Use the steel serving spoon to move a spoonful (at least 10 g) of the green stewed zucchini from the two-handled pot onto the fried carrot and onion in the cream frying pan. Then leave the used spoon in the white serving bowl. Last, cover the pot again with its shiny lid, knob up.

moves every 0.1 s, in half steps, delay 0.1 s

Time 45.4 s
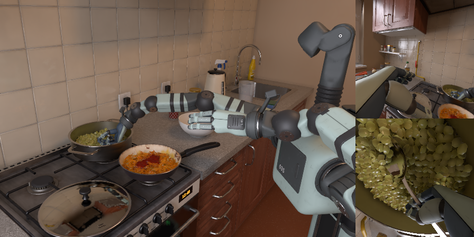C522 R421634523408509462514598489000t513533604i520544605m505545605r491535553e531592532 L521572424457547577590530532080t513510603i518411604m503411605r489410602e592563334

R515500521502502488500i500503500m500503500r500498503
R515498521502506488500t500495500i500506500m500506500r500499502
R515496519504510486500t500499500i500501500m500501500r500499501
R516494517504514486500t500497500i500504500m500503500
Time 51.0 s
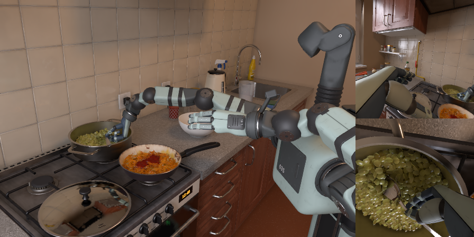C522 R426635533407531479534594491000t513534604i520545605m505545605r491535548e529587526 L521572424457547577590530532080t513510603i518411604m503411605r489410602e592563334

hold
hold
hold
hold
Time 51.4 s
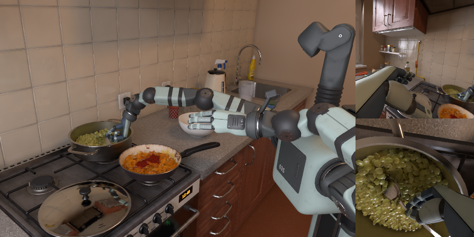C522 R426635533407531479534594491000t513534604i520545605m505545605r491535547e529587526 L521572424457547577590530532080t513510603i518411604m503411605r489410602e592563334

hold
hold
hold
hold
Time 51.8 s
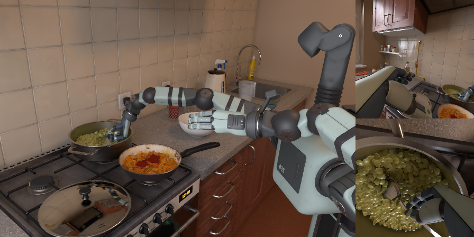C522 R426635533407531479534594491000t513534604i520545605m505545605r491535547e529587526 L521572424457547577590530532080t513510603i518411604m503411605r489410602e592563334

hold
hold
hold
hold
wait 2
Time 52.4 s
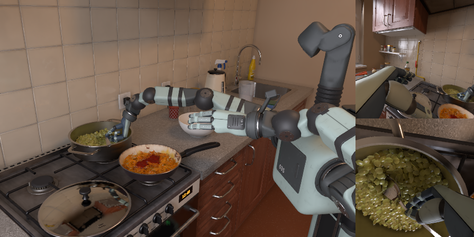C522 R426635533407531479534594491000t513534604i520545605m505545605r491535547e529587526 L521572424457547577590530532080t513510603i518411604m503411605r489410602e592563334

hold
hold
hold
hold
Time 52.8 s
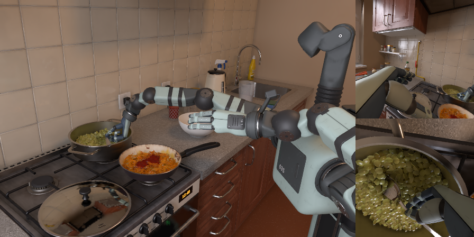C522 R426635533407531479534594491000t513534604i520545605m505545605r491535547e529587526 L521572424457547577590530532080t513510603i518411604m503411605r489410602e592563334

hold
hold
hold
hold
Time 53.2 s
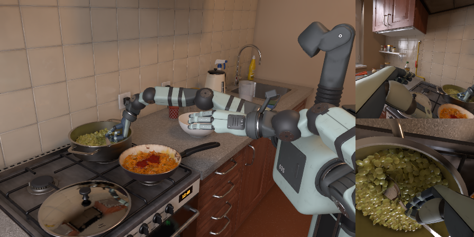C522 R426635533407531479534594491000t513534604i520545605m505545605r491535547e529587526 L521572424457547577590530532080t513510603i518411604m503411605r489410602e592563334

hold
hold
hold
hold
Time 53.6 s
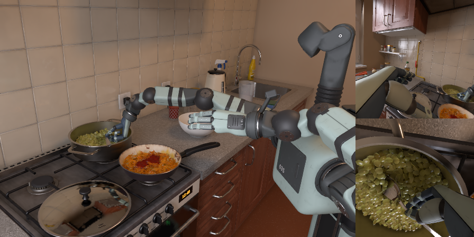C522 R426635533407531479534594491000t513534604i520545605m505545605r491535547e529587526 L521572424457547577590530532080t513510603i518411604m503411605r489410602e592563334

hold
hold
hold
Rt501506498i499496499m500496499r500501500
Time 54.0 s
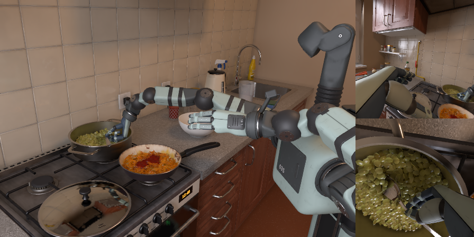C522 R426635533407531479534594491000t513534604i520545605m505545605r491535547e529587526 L521572424457547577590530532080t513510603i518411604m503411605r489410602e592563334

Rt500502500i500499500m500499500r500501500
Rt500499500i500501500m500501500r500499500
Rr500499500
Rt500499499m500501499
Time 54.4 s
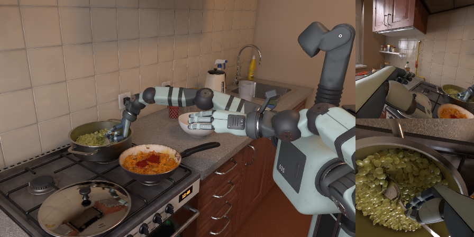C522 R426635533407531479534594491000t513533605i520545606m505546606r491536547e529587526 L521572424457547577590530532080t513510603i518411604m503411605r489410602e592563334

Rt500499500i500501500m500501500
Rt500497500i500503500m500503500
Rt500495500i500507499m500505500r500500502
Rt500495500i500506500m500505500r500499504
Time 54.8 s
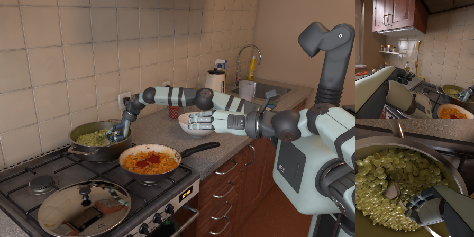C522 R426635533407531479534594491005t513530604i520548605m505549605r491535547e529587526 L521572424457547577590530532080t513510603i518411604m503411605r489410602e592563334

Ri500504500r500498505
Rr500499505
Rr500500504
Rr500500503
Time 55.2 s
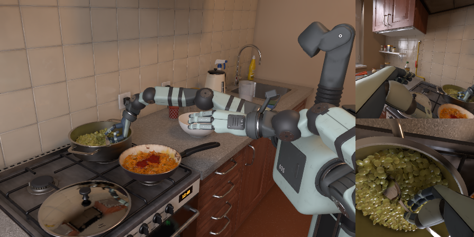C522 R426635533407531479534594491012t513527604i520552605m505552605r492534553e529587526 L521572424457547577590530532080t513510603i518411604m503411605r489410602e592563334

R502500498497496506500r500500502
R500502498495492507500
R500500498495494505500
hold
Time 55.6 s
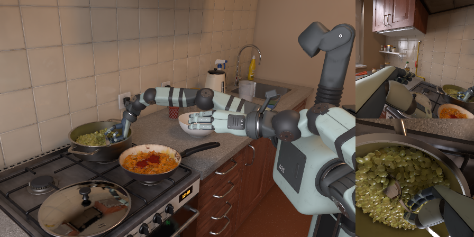C522 R426635532407528476531595490012t513527604i520552605m505552605r492534555e530588528 L521572424457547577590530532080t513510603i518411604m503411605r489410602e592563334

R502498498500500502500
hold
R504498499
hold
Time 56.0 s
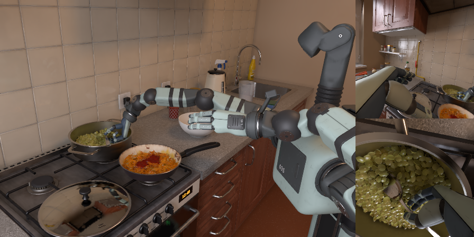C522 R426635532407527475530595489012t513527604i520552605m505552605r492534555e530588529 L521572424457547577590530532080t513510603i518411604m503411605r489410602e592563334

hold
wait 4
Rt500501500i500497500m500498500
Rt500504500i500495500m500495500
Ri500494500m500495500
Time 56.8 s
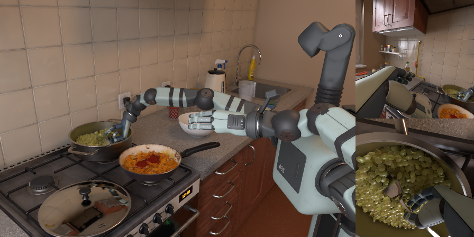C522 R426635532407527475530595489009t513528604i520550606m505550606r492534555e530588529 L521572424457547577590530532080t513510603i518411604m503411605r489410602e592563334

Ri499494500m500494500
Rt500504501i499494500m500494500
Rt500504500i500494499m500494499
Rt500504500i500493498m500494499
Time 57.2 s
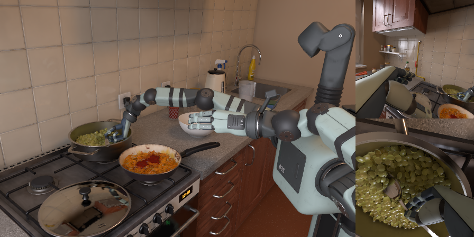C522 R426635532407527475530595489001t513531605i520545606m505545606r492534555e530588529 L521572424457547577590530532080t513510603i518411604m503411605r489410602e592563334

Rt500503499i499497499m500498499
Rt500508497i498496498m500497498r500500499
Rt501510496i498495498m499496497r500500497
hold
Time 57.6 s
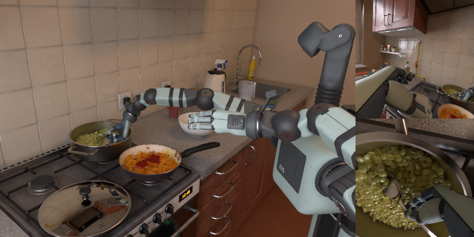C522 R426635532407527475530595489000t513532605i520544606m505543606r492534554e530588529 L521572424457547577590530532080t513510603i518411604m503411605r489410602e592563334

Ri499494498m499495497
Rm500495498r500500498
Ri498494498r500500498
hold
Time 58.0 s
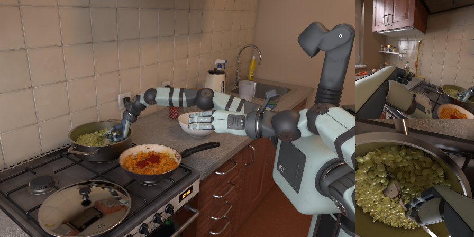C522 R426635532407527475530595489000t513532604i521543606m505543605r492534552e530588529 L521572424457547577590530532080t513510603i518411604m503411605r489410602e592563334

Rt500510497r500500498
hold
hold
Rr500501498
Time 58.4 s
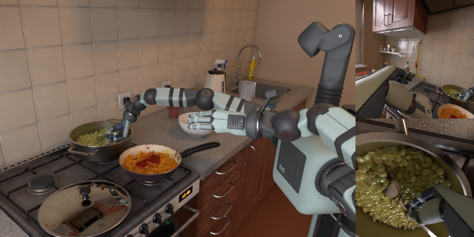C522 R426635532407527475530595489000t513532605i520543606m505543606r492534550e530588529 L521572424457547577590530532080t513510603i518411604m503411605r489410602e592563334

hold
hold
hold
Rr500501499
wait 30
R503494496496500501500i498494498m499495497r500501500
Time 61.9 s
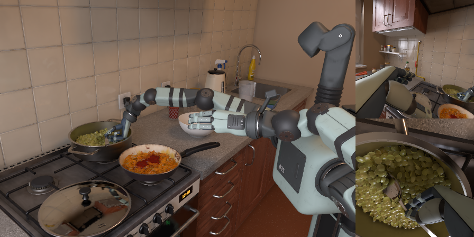C522 R426635532407527475530595489000t513532605i520543606m505543606r492536547e530588529 L521572424457547577590530532080t513510603i518411604m503411605r489410602e592563334

R503488492492502501500
R502480488484506502500
R500472484475510502500
R498472484473510504500
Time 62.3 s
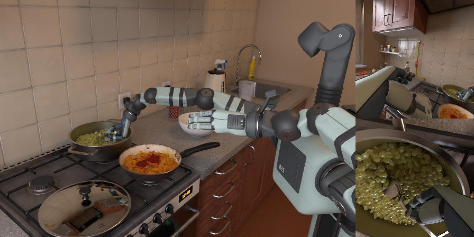C522 R425633531406525475529594483000t513532605i520543606m505543605r491537547e530588529 L521572424457547577590530532080t513510603i518411604m503411605r489410602e592563334

R498476486475510506500
R497490491483508505500
R498502500489508506500
R497512504495506505500
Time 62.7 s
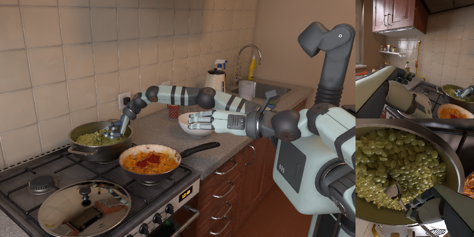C522 R424629529404517479524590464000t513532605i520543606m505543605r491537547e532589533 L521572424457547577590530532080t513510603i518411604m503411605r489410602e592563334

R497518510499506506500
R496520512503506507500
R498520514503506507500
R498514514505504505500
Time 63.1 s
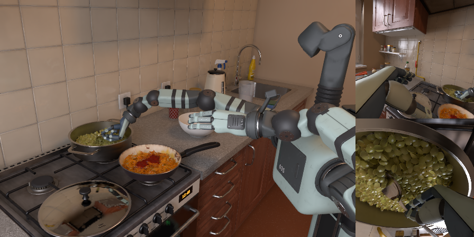C522 R422633531402513484518591462000t512532605i520542606m505543605r492537547e533592536 L521572424457547577590530532080t513510603i518411604m503411605r489410602e592563334

R498512516505504505500
R496504516507504505500
R498500516509504505500
R498494510512504504500
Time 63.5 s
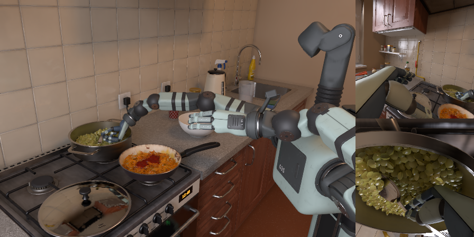C522 R421635535401510487514593466000t511532605i519542606m505544606r491537547e533594536 L521572424457547577590530532080t513510603i518411604m503411605r489410602e592563334

R501486506513504506500
R502478498515502506500
R505474497517502509500
R505474491523502510500
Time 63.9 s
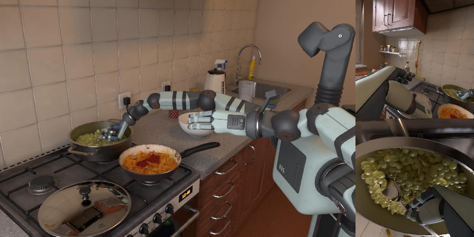C522 R421632536401507490509597476000t512532605i520543606m505543605r491537547e534591537 L521572424457547577590530532080t513510603i518411604m503411605r489410602e592563334

R508474487527500510500
R507474481531500509500
R507476479533500509500
R506474473533500509500
